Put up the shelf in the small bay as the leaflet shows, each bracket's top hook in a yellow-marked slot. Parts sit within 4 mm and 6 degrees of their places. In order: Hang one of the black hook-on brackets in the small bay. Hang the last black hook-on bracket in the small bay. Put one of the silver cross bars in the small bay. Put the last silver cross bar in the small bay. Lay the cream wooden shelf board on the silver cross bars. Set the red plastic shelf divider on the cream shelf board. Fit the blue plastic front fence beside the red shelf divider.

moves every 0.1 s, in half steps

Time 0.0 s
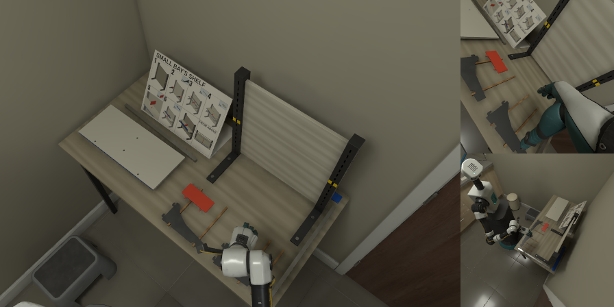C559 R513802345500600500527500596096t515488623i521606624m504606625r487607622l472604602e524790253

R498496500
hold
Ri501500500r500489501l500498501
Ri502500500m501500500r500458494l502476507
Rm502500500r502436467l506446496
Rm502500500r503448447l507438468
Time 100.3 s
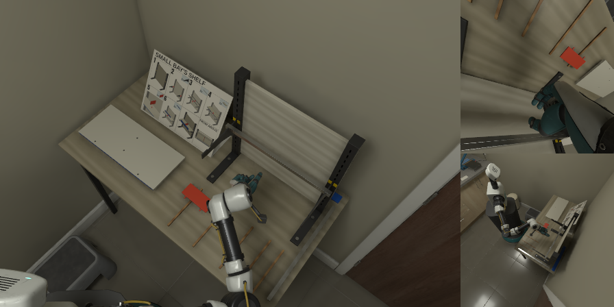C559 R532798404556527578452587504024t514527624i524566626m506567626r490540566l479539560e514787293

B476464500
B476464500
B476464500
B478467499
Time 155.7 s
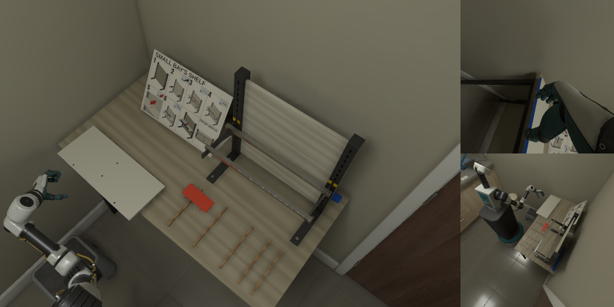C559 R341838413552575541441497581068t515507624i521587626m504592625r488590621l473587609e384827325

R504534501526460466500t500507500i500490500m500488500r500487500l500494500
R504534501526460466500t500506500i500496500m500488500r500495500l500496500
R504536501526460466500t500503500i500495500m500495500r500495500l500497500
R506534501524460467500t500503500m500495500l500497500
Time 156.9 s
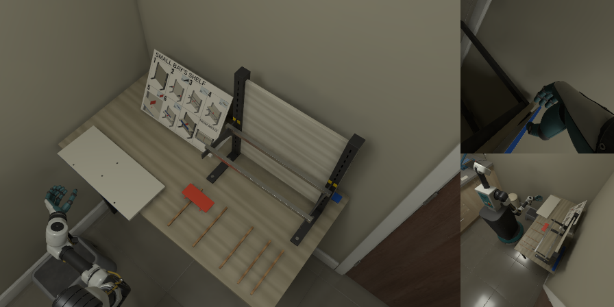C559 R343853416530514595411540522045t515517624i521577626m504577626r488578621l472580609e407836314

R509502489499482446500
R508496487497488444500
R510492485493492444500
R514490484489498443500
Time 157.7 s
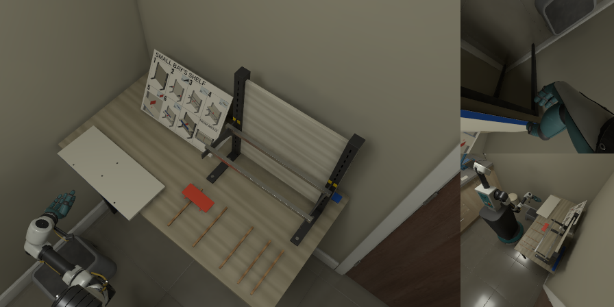C559 R349851411534505594467594507045t515517624i521577625m504577626r488578621l472580609e395835312

R522484483486530455500
R527484487487538459500
R529486490490542465500
R535488506495538472500
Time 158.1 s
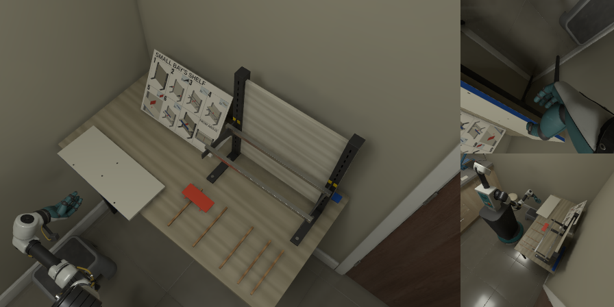C559 R354849408554501584492600504045t515517624i521577625m504577626r488578621l472580609e383830316

R541492519498530480500
R542494531499518488500
R536494534500508496500
R523494523
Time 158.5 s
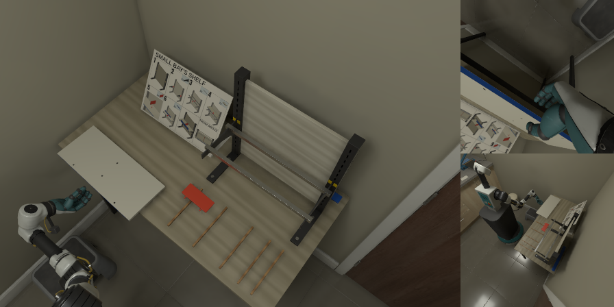C559 R363848414566496575503600503045t515517624i521577625m504577626r488578621l472580609e381826324

hold
hold
hold
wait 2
R500498498
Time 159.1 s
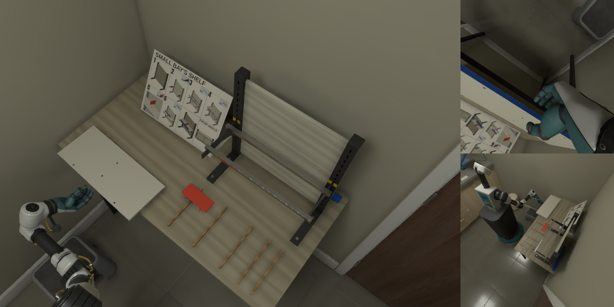C559 R363848415566496575502600503045t515517624i521577625m504577626r488578621l472580609e382826324

hold
R500498498
hold
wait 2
R511496509
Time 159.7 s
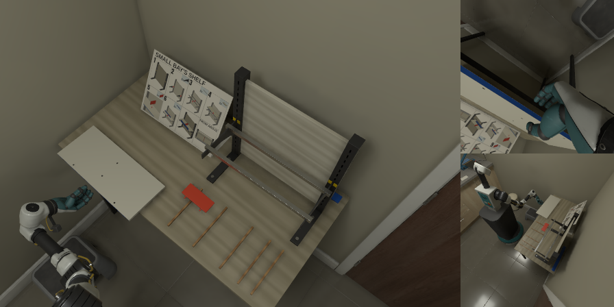C559 R363848415566497575502600503045t515517624i521577625m504577626r488578621l472580609e382826324

R521496520
R525496525
R521494522
R518494516
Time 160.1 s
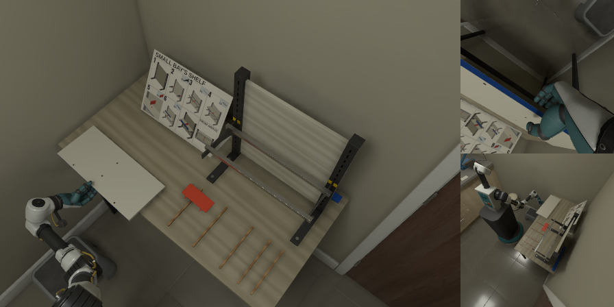C559 R368848420566496575502600503045t515517624i521577625m504577626r488578621l472580609e384825327

R516496514t500505500i500495500m500495500r500495500l500495500
R514496512
R509496509i500495500m500494500l500495500
R506496503t500504500i500496500m500496500r500495500l500496500
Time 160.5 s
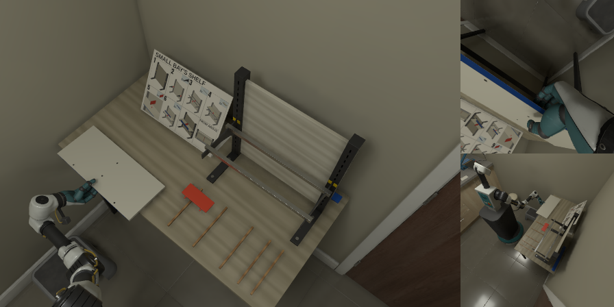C559 R370848422566496575502600503035t515521624i521572625m504572626r488574621l472575609e386825329

Ri500497500
R502496498t501510498i500494499m500497499
Rt500503500i500495500m500495500r500496500l500495500
Rt500503500i500495500m500495500r500496500l500495500
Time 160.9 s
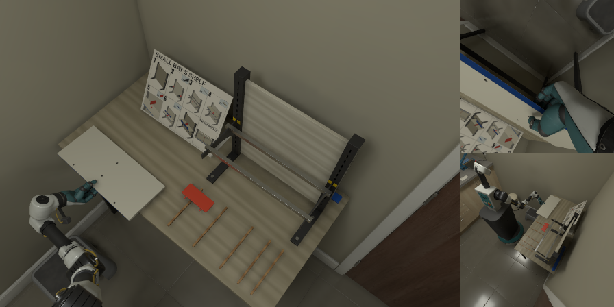C559 R370848422566496575502600503024t516527623i521566625m504567625r488569621l472570609e386825329

Rt499500501i500497500m500495500r500496500l500495500
Rt499502501i500495500m500495500r500496500l500495500
Rt500503500m500495500r500496500l500495500
Rt500504500i500496500m500495500r500496500l500495500
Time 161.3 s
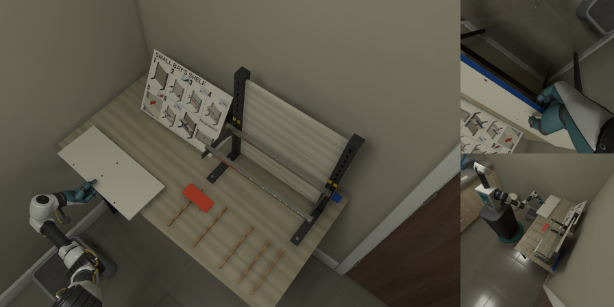C559 R370848423566496575502600503018t515529624i521562625m504562625r488564621l472565609e386825329

Rt500505500i500495500m500495500r500496500l500495500
Ri500499500m500500499r500496500l500495500
R500494498t500504500m500501499r500496500l500495500
Rt500505500i500501500r500496500l501494500
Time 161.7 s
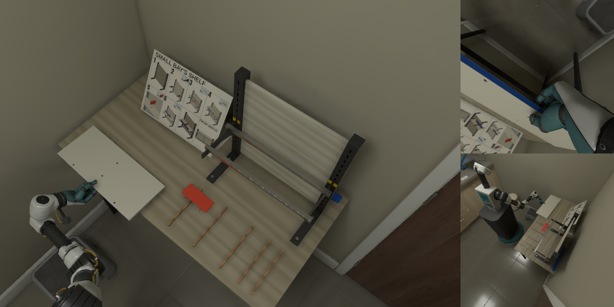C559 R370848422566497575502600503012t515534624i521561626m504561625r488560622l472559610e386825329

Rt500505500r500501500l501499500
Rt500503500r500501500
Rt502516494i499490497m500496499r500497499l501499499
Rt504531484i499481492m501491496r500495498l500497499
Rt506540475i499475488m501488494r501493497l500496499
Ri499477489m501489495
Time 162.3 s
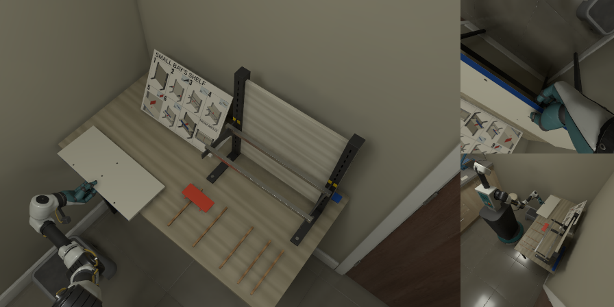C559 R370848423565496576503600502006t516538624i521559625m504560624r488560621l472559609e386825329

Rt506539476i499476489m500489495l501496499
hold
Rt506539477r500495498
Rl501496499
hold
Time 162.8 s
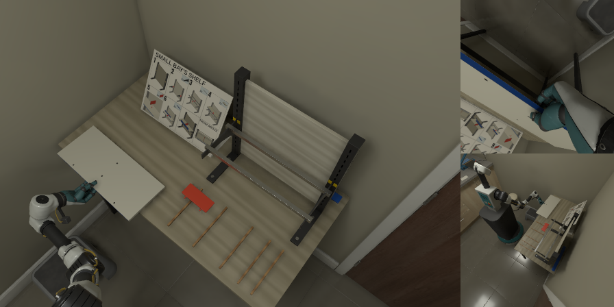C559 R370848423565496576503600502006t516538623i520559625m504559624r488559621l472558609e386825330

hold
R502494498
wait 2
R502488500
R504482500
R502470500
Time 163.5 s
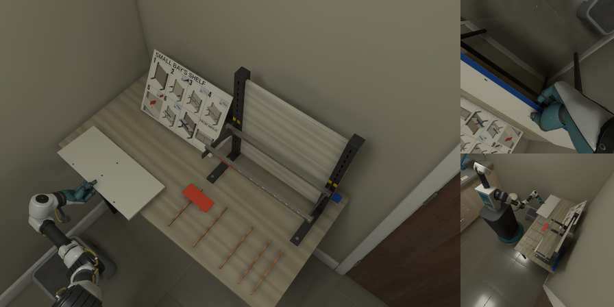C559 R370846423565497576503600502006t516538623i520559625m504559624r488559621l472558609e386825330

R502462498502500502500
R502448498
R502438498
R502428500
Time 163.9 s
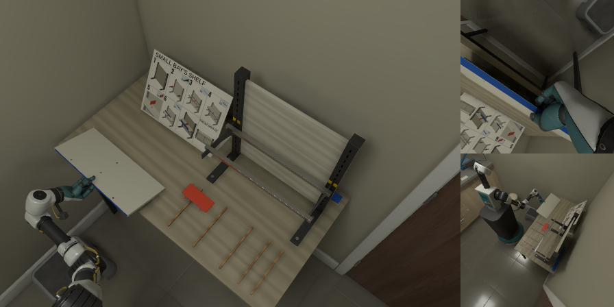C559 R371838423565498576502600501007t516537624i520559625m504560624r488558621l473555609e387824331

R502422500t504541476m501489496l499500500
R504420501r500497499l500499500
R504424501
R504436500l501500500
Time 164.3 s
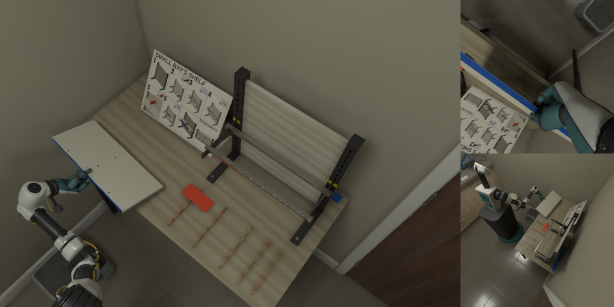C559 R371824424565498576501600501007t516537624i520559625m505560624r487558621l473554609e386822334

R502448498
R502466498
hold
hold
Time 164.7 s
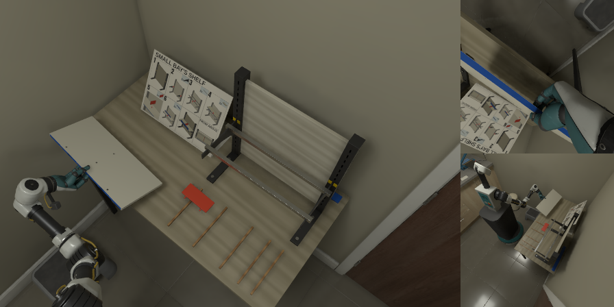C559 R371819424565498576501600501007t516537624i520560625m505560625r487558621l473555609e386820336

hold
R500492496506500497500 B497500498
B490501493
R503492496506500497500 B478503485
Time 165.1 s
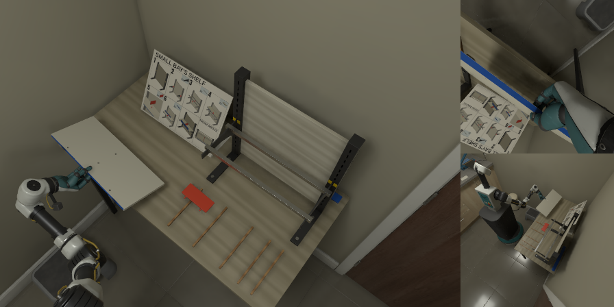C559 R375819423566498575501600502007t516537624i520560625m504560625r487558620l473555609e388821335

B466504477
B456505470
Rt503540476m500488495 B447507464
R501494496 B441508460
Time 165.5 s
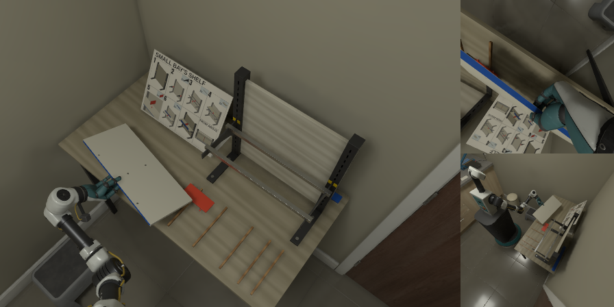C559 R408819410573497568501600502007t516537624i520560625m504560625r487558620l473555609e409821323

R496494497503500496500 B436509456
B434509455
R500494498 B433510454
B436509456
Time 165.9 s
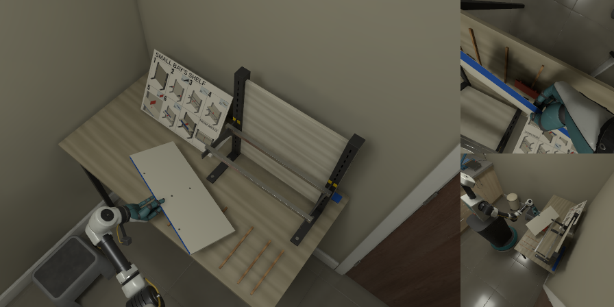C559 R450819387582497558502600502007t516537624i520560625m504560625r487558621l473555609e439821301

B441508459
B447507463
B455506469
B464505475
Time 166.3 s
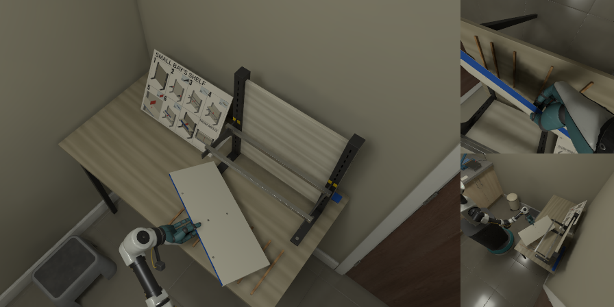C559 R481819365587497549503600502007t516537624i520560625m504560625r487558621l473555609e463821280

Rt502540477 B475503483
R496496500503500496500 B486502490
hold
hold
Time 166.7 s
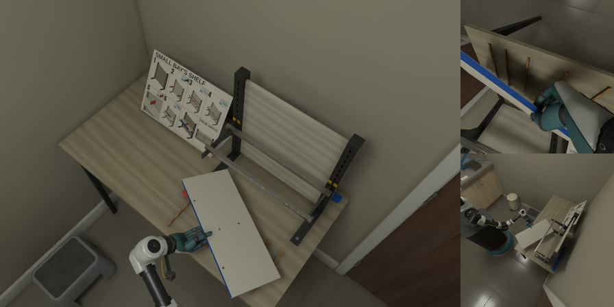C559 R488819360588496547503600502007t515537624i520560625m504560625r487558621l473555609e469821273

hold
hold
hold
R503490494
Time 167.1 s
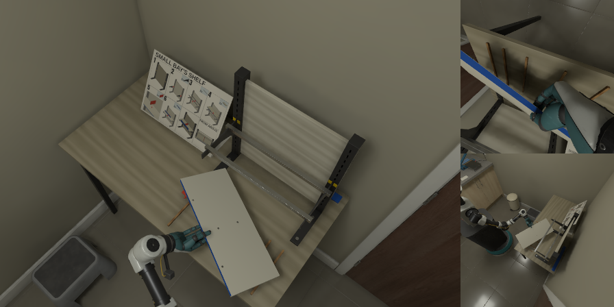C559 R488819360588496547503600502007t515537624i520560625m504560625r487558621l473555609e469821273

hold
hold
hold
hold
hold
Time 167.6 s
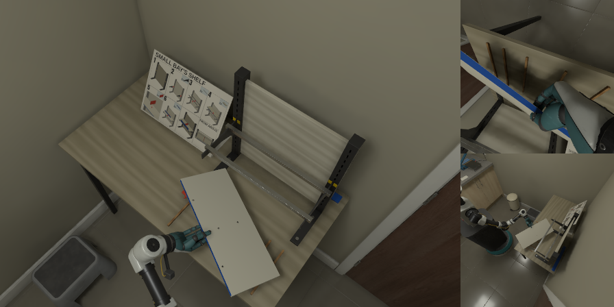C559 R488819360588496547503600502007t515537624i520560625m504560625r487558621l473555609e469821273

R493480475504494501500
R484462452507488505500
R479432432513484504500
R481406428518486500500m501487494r501498500
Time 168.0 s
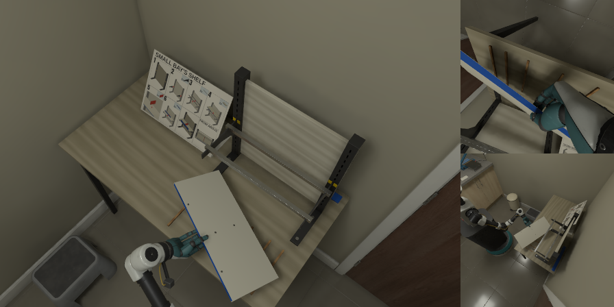C559 R485813353585499553498600505007t515537624i520560625m504560625r487558621l473555609e471824268

R487382443520492496500
R492368471517496492500
R494364513515494492500
R494372545511490495500t502540477r500496499
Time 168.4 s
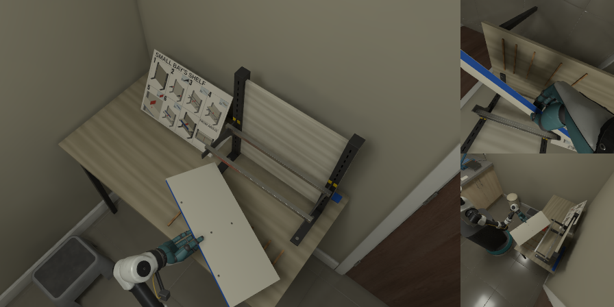C559 R483790347582492557499599516007t515538624i520560625m504560625r488559622l473555609e468821272

R495384573503486496500
R499394591496482499500
R508404600490480501500
R520406598486480502500
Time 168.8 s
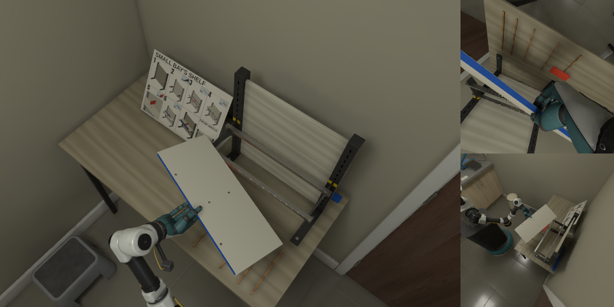C559 R482769365575495566496599512007t514537624i520560625m504560625r488559622l473555609e463804288

R545406585486482502500
R569406568486484502500
R595410549486484502500
R609416531486484500500
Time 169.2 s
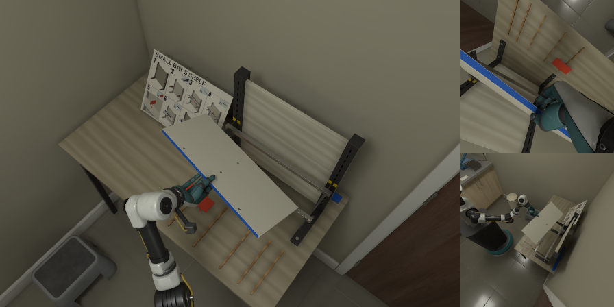C559 R492755380568505573492600501007t514538624i520560625m504560625r488559622l473555609e468783299

R620430521484484500500
R619448517484484502500
R601482518490486499500
R577512519496490497500
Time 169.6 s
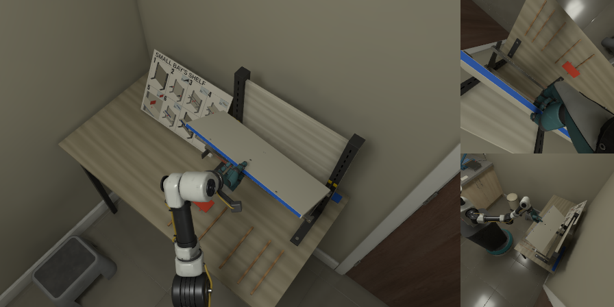C559 R518744386559517579490599486007t514538624i520560625m504560625r488559622l473555609e481768302

R545538519501494496500
R524546517505498495500
R514546516507500495500
R514542514507500495500
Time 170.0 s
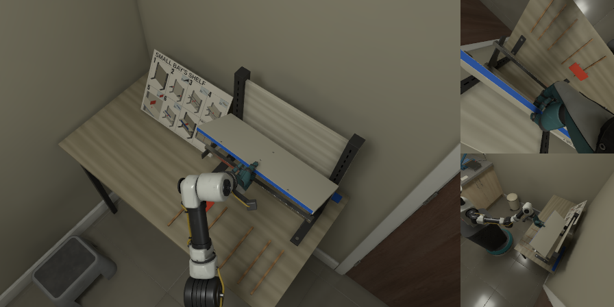C559 R525754391558516580492599486007t514538624i520560625m504560625r488559622l473555609e488773300

R509524505
R504506498
hold
hold
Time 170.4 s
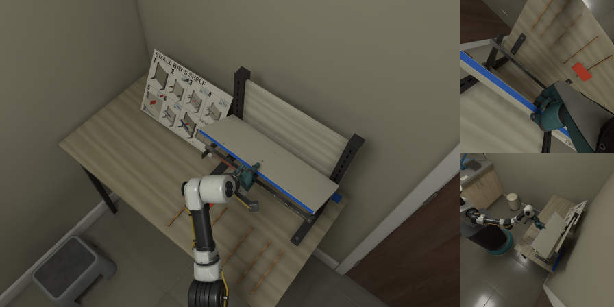C559 R526758392558515580493599487007t514537624i520560625m504560625r488559622l473555609e491776299

hold
hold
R502500500506496501500
R504508503508494503500
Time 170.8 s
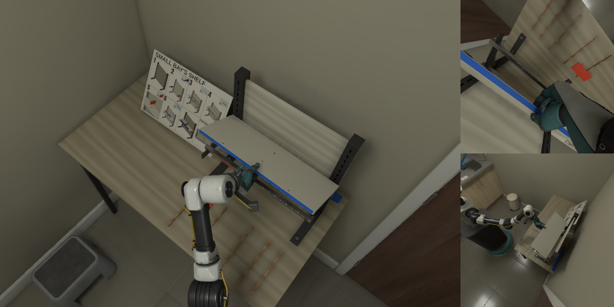C559 R526758392557515581492599488007t514538624i520560625m504560625r488559622l473555609e491776299

R507516505506494501500
R506518503
R504518501
R502516500
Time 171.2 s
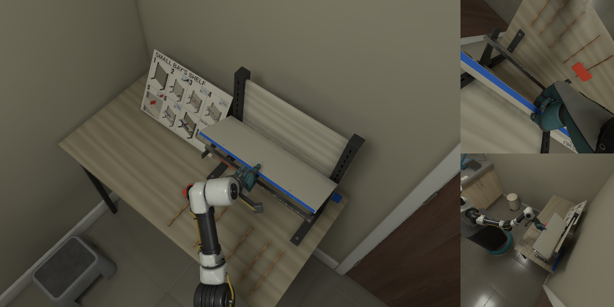C559 R528763394554515583491599488007t514538624i520560625m504560625r488559622l473555609e495779298

R500518498t504539477m500486493r500495498
R499524494
R497530492504504498500
R497532494504508498500
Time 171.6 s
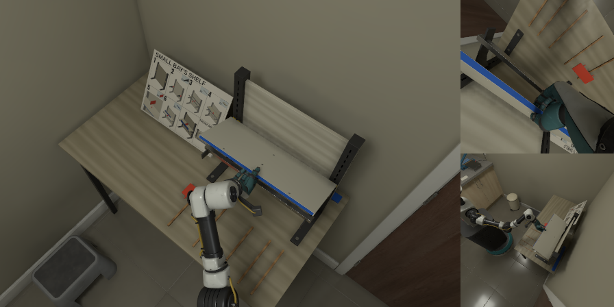C559 R528769394555514582492599489007t514538624i520559625m503560624r487558621l473555609e497782296

R496534497502510500500m502488494r501496499
R496534497502508500500
R498528496502508500500
R500522498500510500500t504538478r500494498l499497499
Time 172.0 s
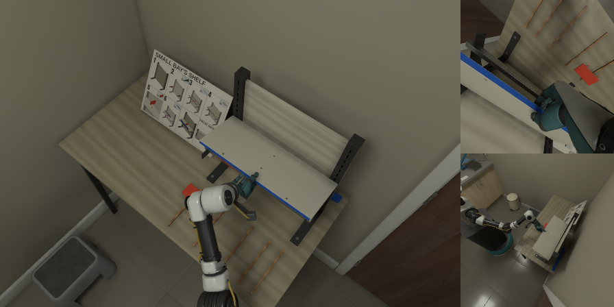C559 R527776394560512579492599490006t514539623i520559625m504560624r487559622l473557609e497786294

R500512498
hold
hold
hold
hold
